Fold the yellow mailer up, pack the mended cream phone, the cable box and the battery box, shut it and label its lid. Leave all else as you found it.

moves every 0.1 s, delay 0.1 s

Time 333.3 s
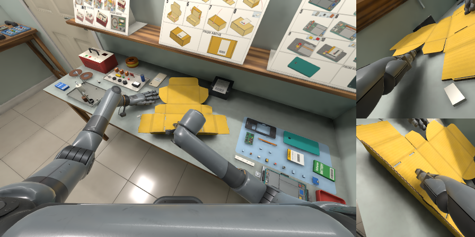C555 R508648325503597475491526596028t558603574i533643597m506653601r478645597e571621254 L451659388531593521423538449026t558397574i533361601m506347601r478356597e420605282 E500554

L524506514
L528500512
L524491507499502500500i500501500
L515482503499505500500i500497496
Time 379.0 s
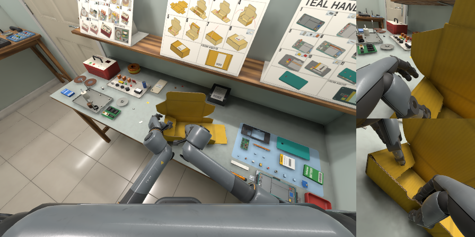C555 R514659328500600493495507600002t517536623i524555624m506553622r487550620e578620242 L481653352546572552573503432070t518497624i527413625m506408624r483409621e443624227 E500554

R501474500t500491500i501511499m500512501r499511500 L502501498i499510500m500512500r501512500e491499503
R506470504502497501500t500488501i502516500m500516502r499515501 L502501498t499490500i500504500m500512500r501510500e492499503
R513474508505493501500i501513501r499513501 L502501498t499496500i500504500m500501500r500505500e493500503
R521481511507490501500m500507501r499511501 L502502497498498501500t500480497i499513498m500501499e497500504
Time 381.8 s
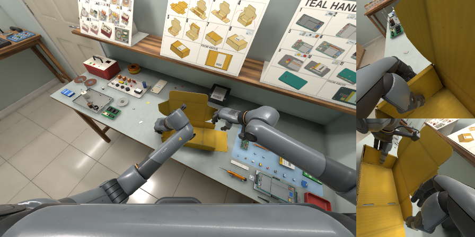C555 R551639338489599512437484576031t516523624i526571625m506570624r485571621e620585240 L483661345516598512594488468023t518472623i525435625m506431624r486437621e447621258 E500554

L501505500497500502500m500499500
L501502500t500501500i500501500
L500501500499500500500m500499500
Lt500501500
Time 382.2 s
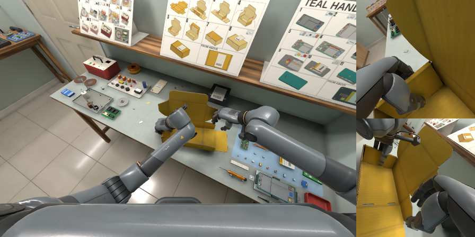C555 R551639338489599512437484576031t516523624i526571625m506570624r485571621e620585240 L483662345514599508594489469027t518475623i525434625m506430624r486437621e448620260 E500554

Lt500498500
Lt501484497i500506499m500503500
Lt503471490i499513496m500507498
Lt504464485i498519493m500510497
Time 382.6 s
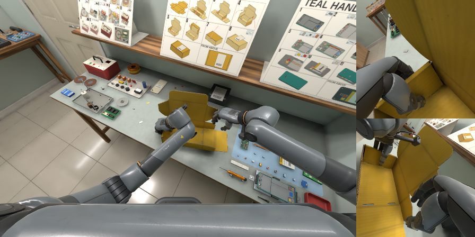C555 R551639338489599512437484576031t516523624i526571625m506570624r485571621e620585240 L483662345514599508594489469023t518472623i525434625m506431624r486437621e449620261 E500554

Lt503475490i499517494m500506498r500503499
Lt504474489i498520493r500505498
Lt504473488i498522492m500505498r500506498
Lt504480492i499518494m500503499r500504499
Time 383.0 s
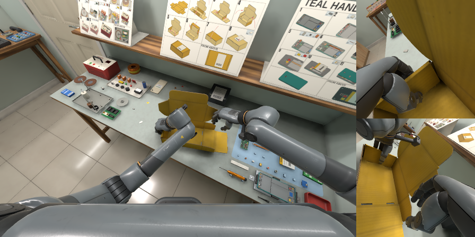C555 R551639338489599512437484576031t516523624i526571625m506570624r485571621e620585240 L483662345514599508594489469011t517464621i525436624m506436623r486439620e449620260 E500554

Lt504483494i499518494m500505499
Lt502488497i499514497m500505501r500502501
Lt502489499i499516494m500514492r501515493
Lt506473486m500514491
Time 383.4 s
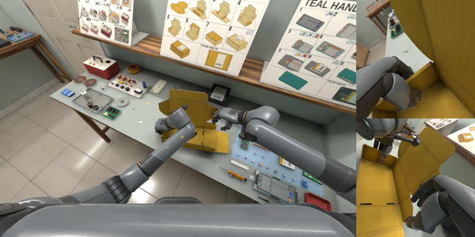C555 R551639338489599512437484576031t516523624i526571625m506570624r485571621e620585240 L483662345514599508594489469004t518461621i525439624m506440623r486442620e449620260 E500554

Lt507469483m500511492r501511493
Lt506467481i499513494m500507496r500504497
L500500500r500501499
Lt504470483i499516493
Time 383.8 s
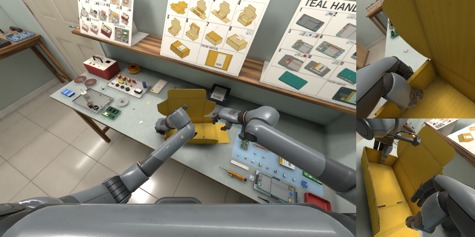C555 R551639338489599512437484576031t516523624i526571625m506570624r485571621e620585240 L483662345514599508594489469003t520461621i525438624m506443620r487450616e448620260 E500554

Li499518493r500501500
Lt503471484
hold
hold
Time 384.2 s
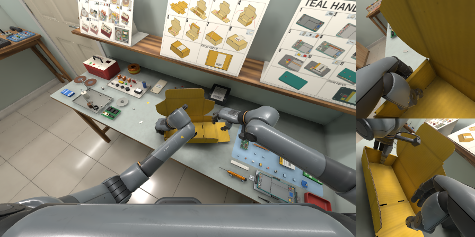C555 R551639338489599512437484576031t516523624i526571625m506570624r485571621e620585240 L483662345514599508594489469003t520460621i525438624m506443620r487449617e449620261 E500554

Lt499489497i500501500m500493504r499493504
Lt498490497i500506498m500496503r500494504
Lt500480493i499513496m500500502r500497502
Lt502478491i499516495m500506498r500503499
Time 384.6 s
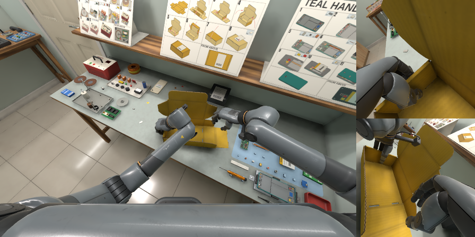C555 R551639338489599512437484576031t516523624i526571625m506570624r485571621e620585240 L483662345514599508594489469005t519459622i525436624m506438623r486442621e449620261 E500554

Lt503478490m500507497r500506498
Lt503478489i499516494m500507497
Lt503477489
Lr500505498
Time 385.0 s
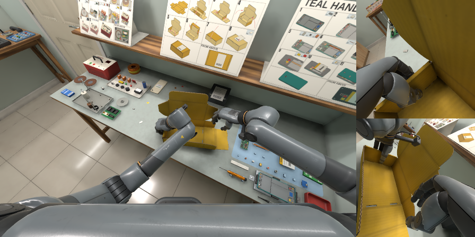C555 R551639338489599512437484576031t516523624i526571625m506570624r485571621e620585240 L484662345514599508594489469004t519459622i525437624m506440623r487444620e449620261 E500554

Lt502482492i499512496m500505498r500504498
Lt501494498i500504499m500502499r500501500
Lt500501500i500499500m500499500r500499500
Lt500501500i500498500m500498500r500498500
Lt500501500i500498500m500498500r500498500
Lt500502500i500498500m500497500r500497500
Lt499507500i500495500m500495500r499493500
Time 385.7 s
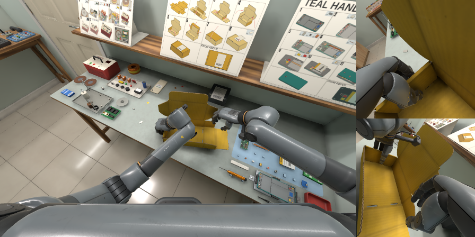C555 R551639338489599512437484576031t516523624i526571625m506570624r485571621e620585240 L483662345514599508594489469008t519462623i525435624m506438623r486442620e449620261 E500554

Lt499511500m500496501r499492500
Lt498510500i500498500
Li500501500r500497501
Lt499502501i500503500m500500501
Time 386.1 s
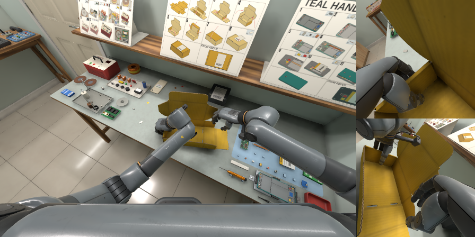C555 R551639338489599512437484576031t516523624i526571625m506570624r485571621e620585240 L483662345514599508594489469022t518471623i526431624m506434624r486434620e449620261 E500554

Li500502500
hold
hold
hold
L500491500501506499500t500506500i500495500m500494500r499494500
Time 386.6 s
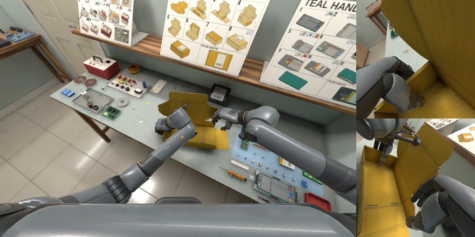C555 R551639338489599512437484576031t516523624i526571625m506570624r485571621e620585240 L483662345514599508594489469023t517473624i525433624m506434625r486433621e449620261 E500554

L499482500503513498500t500511500i501489500m500489500r499489500
L499480499503515498500t500516500i501484500m500484500r499488500
L499481499502515498500r499488500
L499482499501515500500
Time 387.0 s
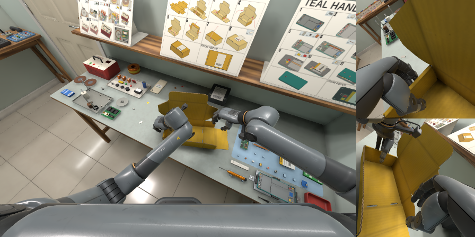C555 R551639338489599512437484576031t516523624i526571625m506570624r485571621e620585240 L483656345517598508588488454042t517482624i526423625m506423625r485424621e444621259 E500554

L499485498499516503500e479497506
L499487497498517504500e478496509
L498487498498516504500e482496506
L499489498499516503500
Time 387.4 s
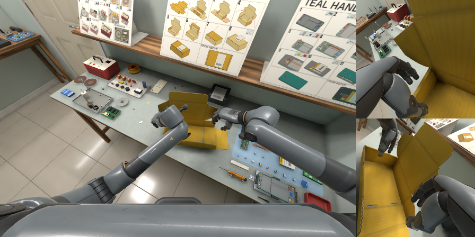C555 R551639338489599512437484576031t516523624i526571625m506570624r485571621e620585240 L483649344516599504575491434056t517489624i527417624m506417625r484417621e435620260 E500554

L500492499500517503500
L500495500501517503500
L500497501501517503500
L500499501501517503500
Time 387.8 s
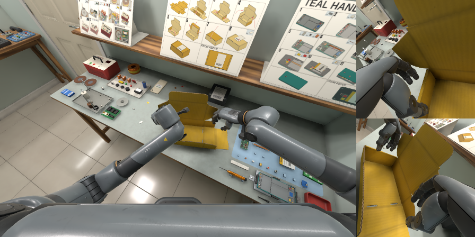C555 R551639338489599512437484576031t516523624i526571625m506570624r485571621e620585240 L483645344511599500556494417056t517490624i527417624m506417625r484417621e429619261 E500554

L500499502502516503500
L501499501502516502500
L501498501501517503500
L500499501501517503500e483492504
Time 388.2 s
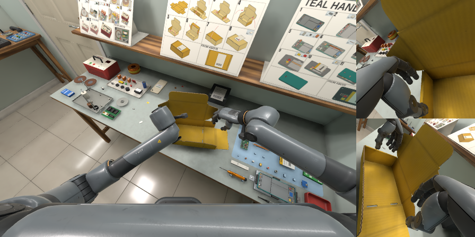C555 R551639338489599512437484576031t516523624i526571625m506570624r485571621e620585240 L483645344506600501533498406056t517490624i527417624m506417625r484417621e422617262 E500554

L500499501502517503500
L500499501501516503500
L500500501501515502500
R500500500 L500505500501511501500
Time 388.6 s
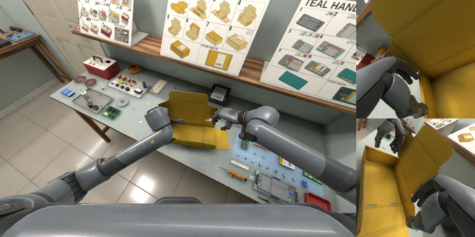C555 R551639338489599512437484576031t516523624i526571625m506570624r485571621e620585240 L483644345501600501508501400056t517490624i527417624m506417625r484417621e415613263 E500554

L500510500
L500508500500501500500
hold
hold
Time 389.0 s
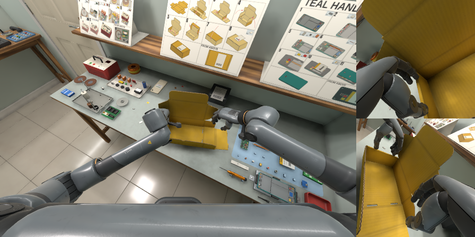C555 R551639338489599512437484576031t516523624i526571625m506570624r485571621e620585240 L483647345500600502497502400056t517490624i527417624m506417625r484417621e413612263 E500554

L500500500
hold
L500503500
L500506500
L500507500
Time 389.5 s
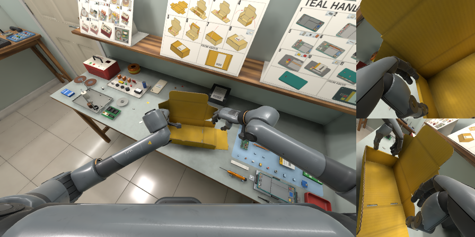C555 R551639338489599512437484576031t516523624i526571625m506570624r485571621e620585240 L483647345500600502498502400056t516490624i527417624m506417625r484417621e413613263 E500554

L499510500
L499512500
L499513499
L498513499t502500500
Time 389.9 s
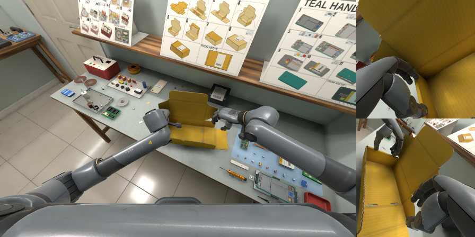C555 R551639338489599512437484576031t516523624i526571625m506570624r485571621e620585240 L483648346500600502497502400057t515490623i527417624m506417625r484417621e413613263 E500554

L498514499
Lt503500500
hold
Lt504500501
hold
L500500501500500500500t503496501i500503500m500503500r500503500
L500493499501501500500t502491501i499509500m500508500r501508500
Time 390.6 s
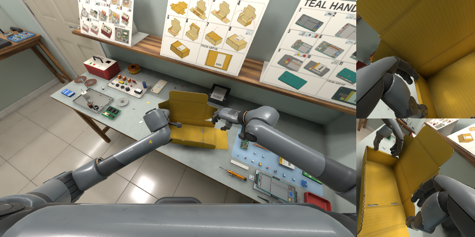C555 R551639338489599512437484576031t516523624i526571625m506570624r485571621e620585240 L483648346500600501497501400057t516490623i527417624m506417625r484417621e414613264 E500554

L501486497502503500500t500493500i500504500m500502500r501506500
L505487489500507500500t500478496i499512499m500506499r500505500
L510490484498511500500t499500500i500502500m500502500
L512494482497513501500t499499500i500504500m500505500r500505500
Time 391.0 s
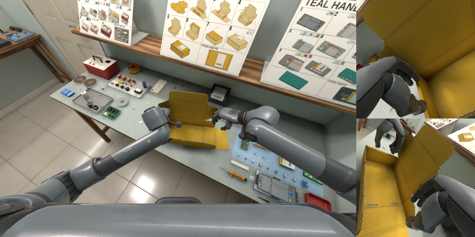C555 R551639338489599512437484576031t516523624i526571625m506570624r485571621e620585240 L485644343500600500492500400040t517480623i526424624m506421624r485423621e412612263 E500554

L511495485497512501500m500504501
L507497491498507500500t501487498i499507499m500503499
Lt500500501i500501500m500502500
Lt501492499i500505499m500504499
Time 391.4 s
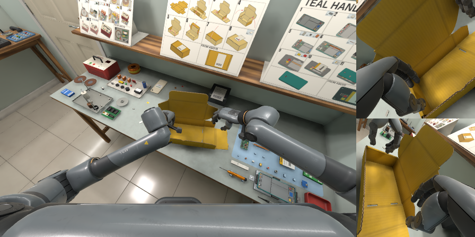C555 R551639338489599512437484576031t516523624i526571625m506570624r485571621e620585240 L489642337499600497476496403032t517477623i526429624m506427625r485428621e411611263 E500554

Lt500506501i500497501m500501501
B499500499
B491500490
Lm500499500 B479500475
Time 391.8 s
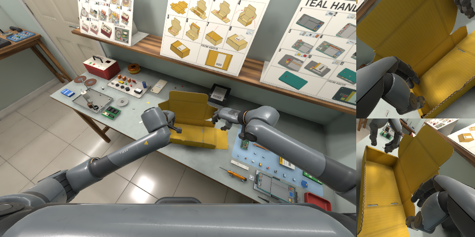C555 R551639338489599512437484576031t516523624i526571625m506570624r485571621e620585240 L489642336499600496476496403030t517475623i526429625m506429625r485428621e411611263 E500554

L501498497 B471501466
R502497494 L502496495 B475501470
hold
R498502505
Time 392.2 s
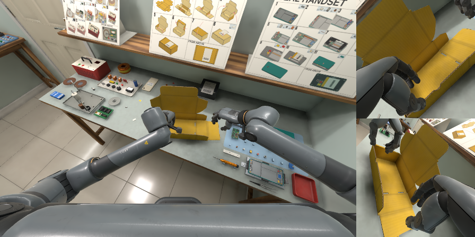C555 R551639338489599512437484576031t516523624i526571625m506570624r485571621e619585241 L489641337499600497476497403033t517478624i526428625m506428625r485428621e411611265 E500554

hold
hold
hold
R502497494
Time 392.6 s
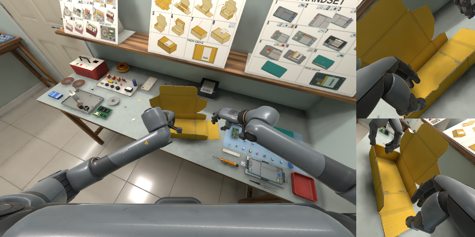C555 R551640337490599511437485576031t516523624i526571625m506570624r485571621e620585238 L489642336499600496476496403033t517478624i526428625m506428625r485428621e412611261 E500554

L500499498
hold
hold
hold
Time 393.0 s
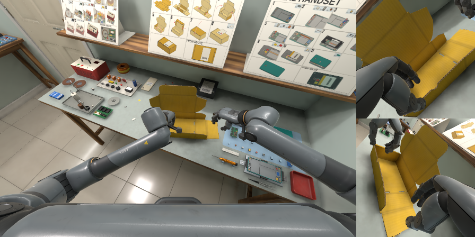C555 R551639338489599512437484576031t516523624i526571625m506570624r485571621e620585240 L489642337499600496476496403033t517478624i526428625m506428625r485428621e411611264 E500554

L505508497499498500500
L508517496498495500500
L506521499498496500500
L502521501498499501500
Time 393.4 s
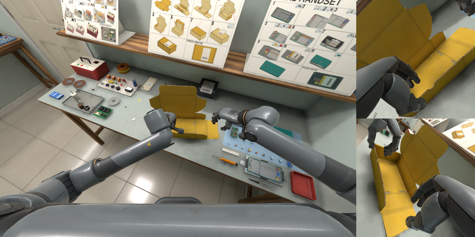C555 R551639338489599512437484576031t516523624i526571625m506570624r485571621e620585240 L491645336499600495479495402033t517478624i526428625m506428625r485428621e413612263 E500554

L500521501498500501500
L500519501
L500511500499500500500
L500503500
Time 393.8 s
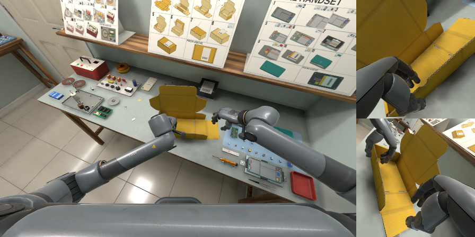C555 R551639338490599512437484576031t516523624i526571625m506570624r485571621e620585240 L491654336498600492481492402033t517478624i526428625m506428625r485428621e415614262 E500554

hold
hold
Lt500497500i500503500m500503500r500503500
Lt500495500i499506500m500506500r500506500
